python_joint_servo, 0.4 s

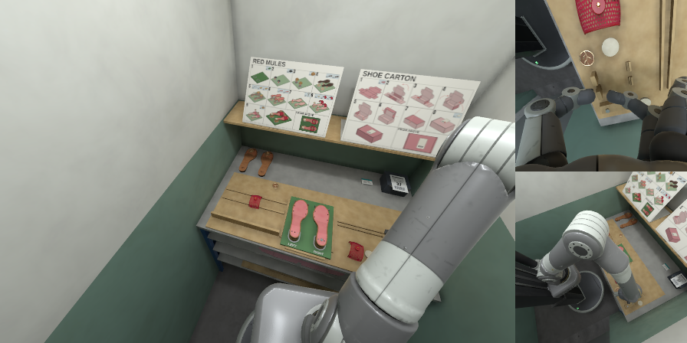R joints 30 38 -21 120 21 32 -52, 364 -334 900, 0 1 -100, 88 -48 -1, 18, tips 0 -22 158, 30 122 159, 0 19 160, -30 119 162. Torso joints 841. Base. Camera 19 169 1710, 67 10 -73, 15 -99 0
arm.servo_j([0.515, 0.656, -0.369, 2.101, 0.367, 0.556, -0.916])
arm.gripper.move(0.018)
arm.move_thumb(0.000, -0.022, 0.158)
arm.move_index(0.030, 0.122, 0.159)
arm.move_middle(0.000, 0.019, 0.160)
arm.move_ring(-0.030, 0.119, 0.162)
torso.move(0.841)
base.move(0.000, 0.000, 0.000)

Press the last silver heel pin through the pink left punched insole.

arm.servo_j([0.685, 0.762, -0.355, 1.922, 0.321, 0.632, -1.032])
arm.move_thumb(0.000, -0.021, 0.158)
arm.move_index(0.030, 0.125, 0.156)
arm.move_middle(0.000, 0.020, 0.160)
arm.move_ring(-0.030, 0.121, 0.160)
